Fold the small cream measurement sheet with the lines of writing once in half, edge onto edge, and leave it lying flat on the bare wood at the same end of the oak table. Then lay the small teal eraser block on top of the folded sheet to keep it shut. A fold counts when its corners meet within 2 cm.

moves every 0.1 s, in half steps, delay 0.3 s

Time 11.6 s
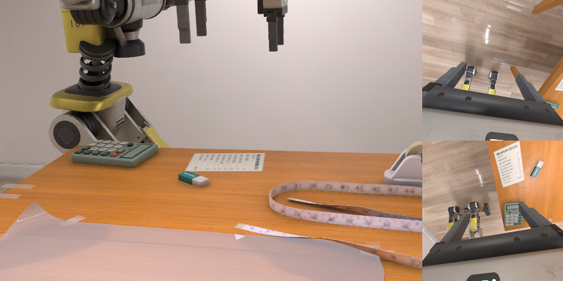C517 R489532529500600500475500403110e418476518 L540548601500600500475500403110e527503672

hold
R500514487
R504536467500498500500
R506558450500496500500
R508574441500494500500
R508582438500494500500
R508586438500494500500
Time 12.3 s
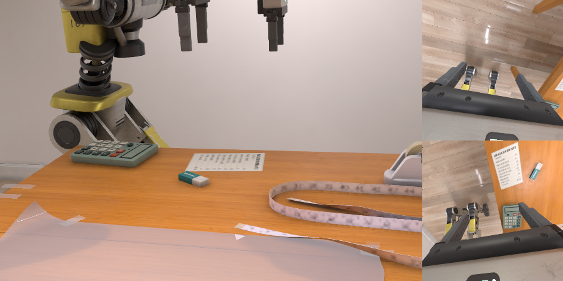C517 R490538523500600500476500403110e418480516 L540548601500600500475500403110e527503672

R507588443498494499500
R507590448498494499500
R506592455500494500500
R505596463500494500500
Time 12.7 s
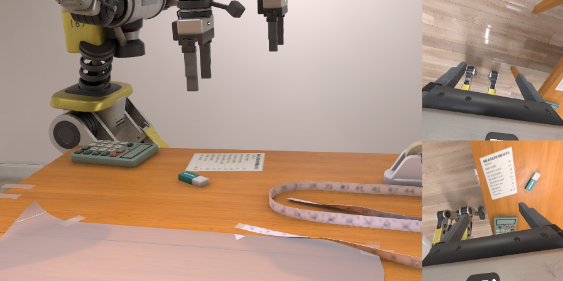C517 R491557510500600500481500402110e421489512 L540548601500600500475500403110e527503672

R504590474
R503578487498498499500
R502558494
R501542498
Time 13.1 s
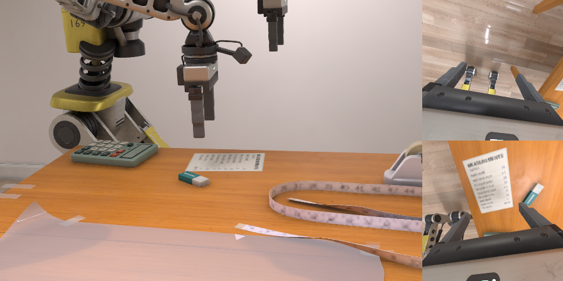C517 R492577502499600501485500401110e426494510 L540548601500600500475500403110e527503672

R500524500
R502510501
hold
R500500500
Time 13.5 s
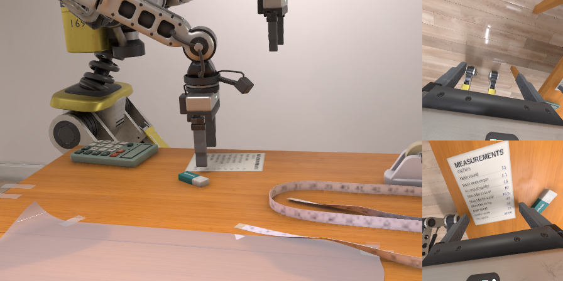C517 R492587501500600500485500401110e430496510 L540548601500600500475500403110e527503672

hold
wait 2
R502504501
R502510501
R500512500
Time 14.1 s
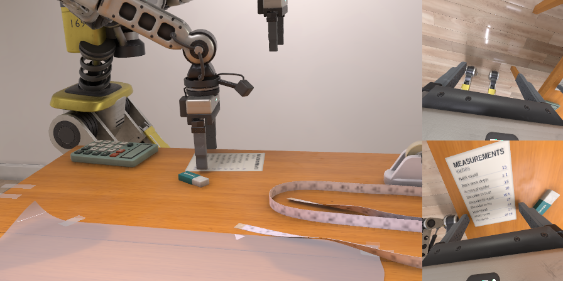C517 R493587501500600500485500401110e430496509 L540548601500600500475500403110e527503672

R500510500
R500506500
R500504500500500500495
hold
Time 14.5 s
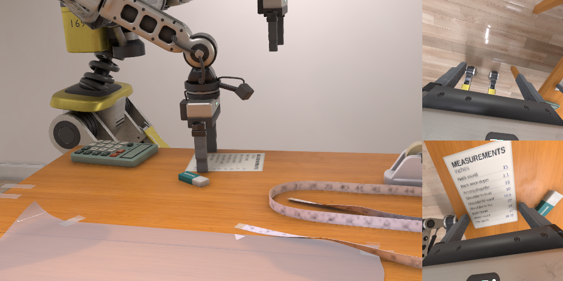C517 R493589502500600500485500401110e432497509 L540548601500600500475500403110e527503672

R500504500500500500495
hold
R500504500500500500490
R500504500500500500490
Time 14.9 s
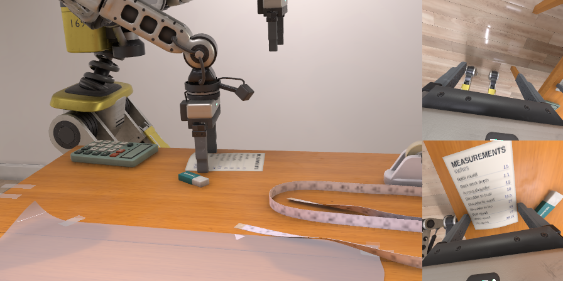C517 R493589502500600500485500401102e432497509 L540548601500600500475500403110e527503672

R500504500500500500503
hold
R499504502500500500490
R497504500500500500490
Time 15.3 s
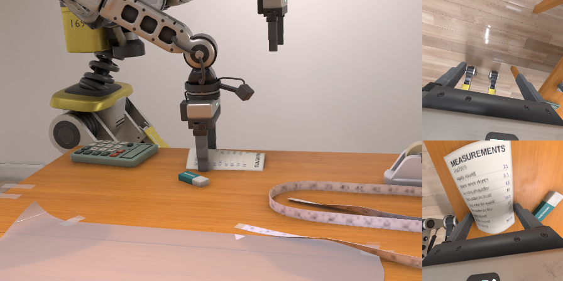C517 R493589502500600500485500401093e432497509 L540548601500600500475500403110e527503672

R497504500500500500490
R500504500500500500490
R500504500500500500490
R500504500500500500490
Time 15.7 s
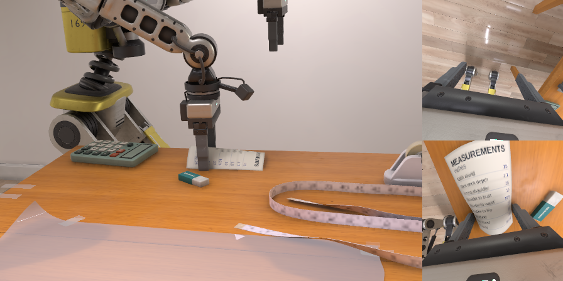C517 R493589502500600500485500401084e431497509 L540548601500600500475500403110e527503672

R500504500500500500490
R500504500500500500490
R500504500500500500490
R500504500500500500490
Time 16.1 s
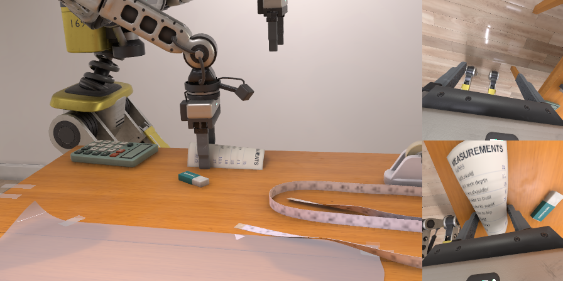C517 R493589502500600500485500401064e432497509 L540548601500600500475500403110e527503672

R500504500500500500490
R498504499500500500490
R498504499500500500490
R498504499500500500490
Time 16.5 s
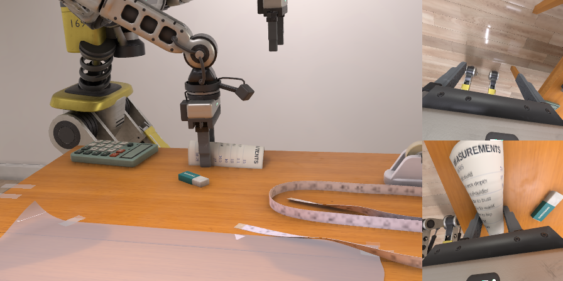C517 R493589502500600500485500401045e432497509 L540548601500600500475500403110e527503672

R498504499500500500490
R500504500500500500490
R500504500500500500490
R500504500500500500492
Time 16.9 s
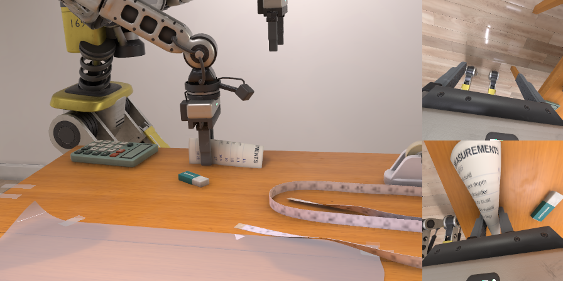C517 R493589502500600500485500401025e432497509 L540548601500600500475500403110e527503672

R500504500500500500492
R500504500500500500495
hold
hold
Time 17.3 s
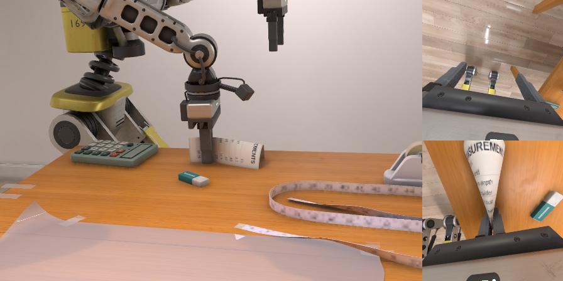C517 R493589502500600500485500401005e432497509 L540548601500600500475500403110e527503672

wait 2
R498500499500500500540
R498498499500500500540
R500496500500500500540
R502496501500500500540
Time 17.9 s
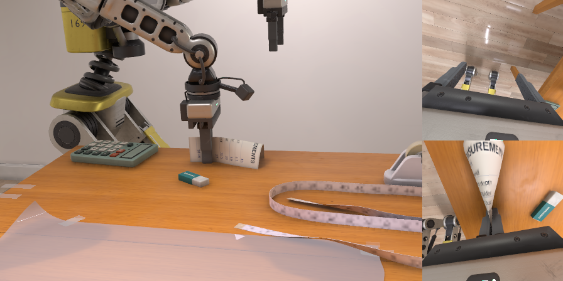C517 R493589502500600500485500401016e431497509 L540548601500600500475500403110e527503672

R506498500500500500540
R513498498500500500523
R532496493
R555498491
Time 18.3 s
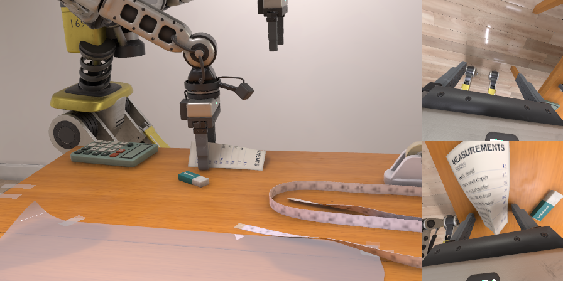C517 R493589502500600500485500401096e432497510 L540548601500600500475500403110e527503672

R572500490
R573500488500500500492
R556500492
R535502496
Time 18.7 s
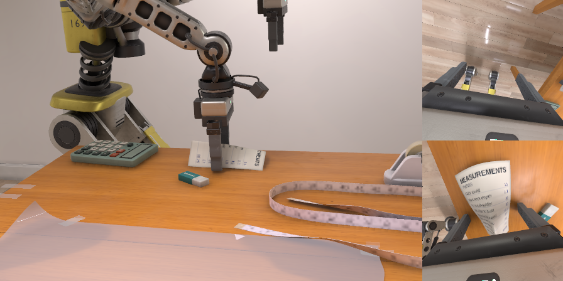C517 R503588500500600500485500401105e443495511 L540548601500600500475500403110e527503672

R515502497
hold
R500500500
R500500500498500499460
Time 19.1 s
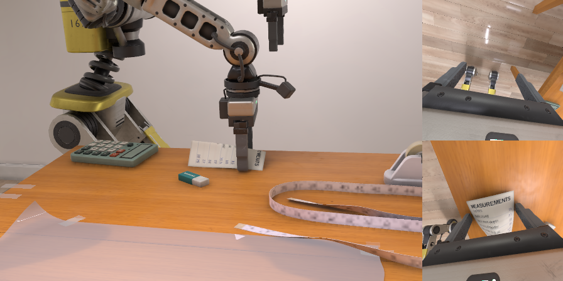C517 R512588499499600500485500401097e452496514 L540548601500600500475500403110e527503672

R500500500498500499460
R500500500500500500460
R500500500500500500490
R500500500500500500490
R498500499500500500490
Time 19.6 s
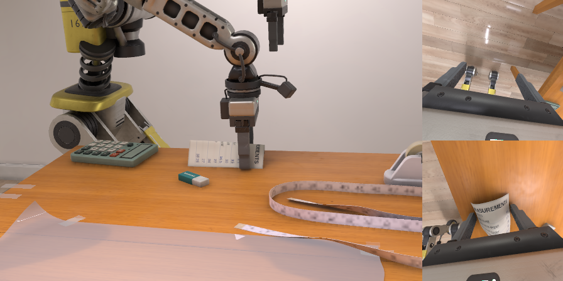C517 R512588499500600500485500401052e452496514 L540548601500600500475500403110e527503672

R498500499500500500490
R500500500500500500490
R500500500500500500490
R500500500500500500490
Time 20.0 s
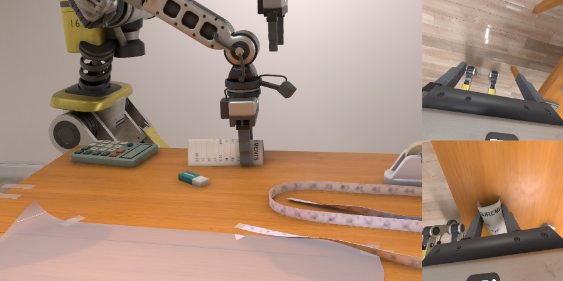C517 R512588499500600500485500401032e452496514 L540548601500600500475500403110e527503672

R500500500500500500490
R500500500500500500490
R500500500500500500494
R500500500500500500494
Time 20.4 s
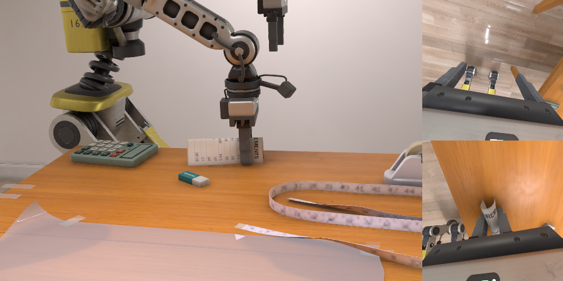C517 R512588499500600500485500401012e452496514 L540548601500600500475500403110e527503672

hold
hold
hold
hold
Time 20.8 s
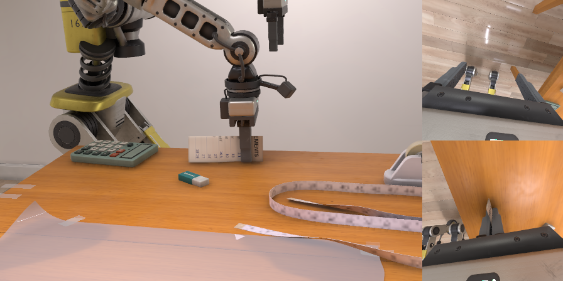C517 R512588499500600500485500401002e452496514 L540548601500600500475500403110e527503672

hold
hold
hold
hold
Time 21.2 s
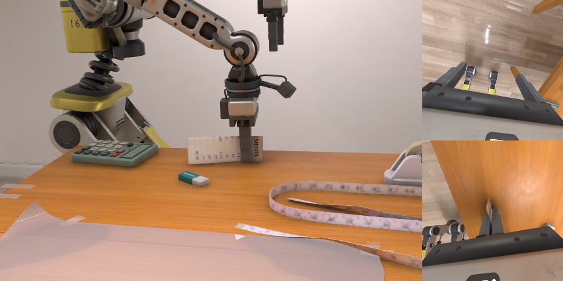C517 R512588499500600500485500401002e452496514 L540548601500600500475500403110e527503672

hold
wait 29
R495490496490502502500
R490482494478504505500
R478480492465506507500
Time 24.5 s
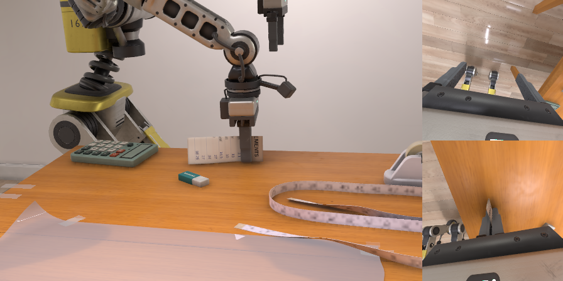C517 R512588499500600500485500401002e452496514 L540548601500600500475500403110e527503672

R466484487458506509500
R459490486455506509500
R458496488455506509500
R459502489455508509500e527488518
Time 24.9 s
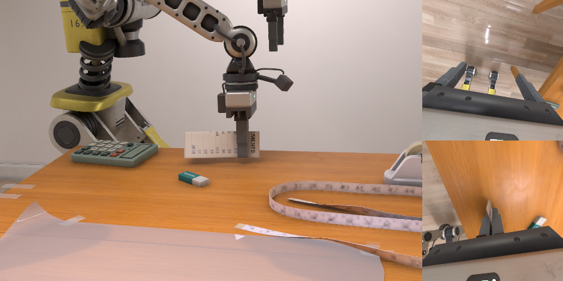C517 R508585497496598481482481404002e453488516 L540548601500600500475500403110e527503672

R463508487457508511500e523514504
R475514489464506509500e523528498
R486512491472504505528e526528501
R491498489471502507500e528516508
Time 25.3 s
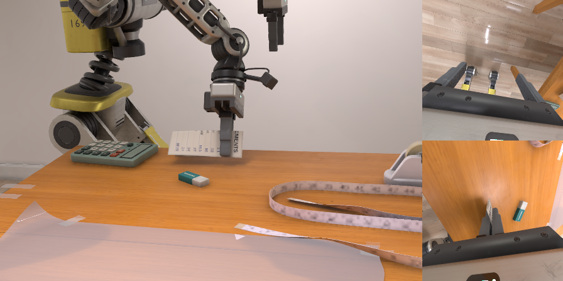C517 R500585495488586451480449416002e458485520 L540548601500600500475500403110e527503672

R493480484467500508540e528512510
R496474486464500512534e525518508
R496470486463500510528e520524504
R498484493476500506500e514520502
